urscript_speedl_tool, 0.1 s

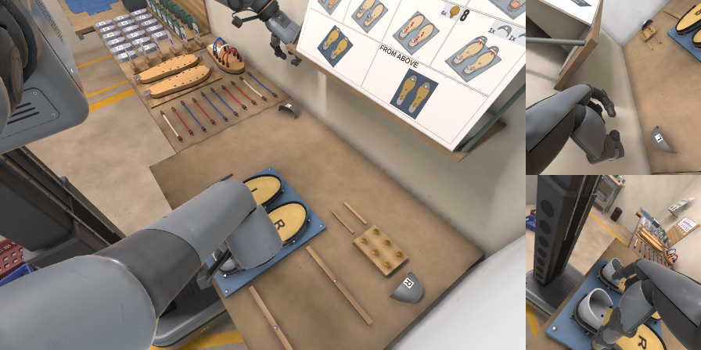R -114 573 250, -1 100 0, -57 0 82, 70, tips 17 -12 122, 29 105 124, 6 44 79, -13 40 66. L 54 472 796, 15 98 15, -80 3 60, 12, tips 17 -26 107, 26 -66 109, 6 -44 75, -13 -40 66. Base. Camera 1529, -5 79 60, 100 6 0

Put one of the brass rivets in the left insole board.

speedl(in_tool([0.000, 0.000, 0.000, 0.00, 0.00, 0.00]), a=5) # right
rq_move(69) # right
set_thumb([0.000, 0.000, 0.000]) # right
set_index([0.000, 0.000, 0.000]) # right
set_middle([0.000, 0.000, 0.000]) # right
set_ring([0.000, 0.000, 0.000]) # right
speedl(in_tool([0.000, 0.000, 0.000, 0.00, 0.00, 0.00]), a=5) # left
rq_move(222) # left
set_thumb([0.000, 0.000, 0.000]) # left
set_index([0.000, 0.000, 0.000]) # left
set_middle([0.000, 0.000, 0.000]) # left
set_ring([0.000, 0.000, 0.000]) # left
set_base([0.000, 0.000, 0.00])
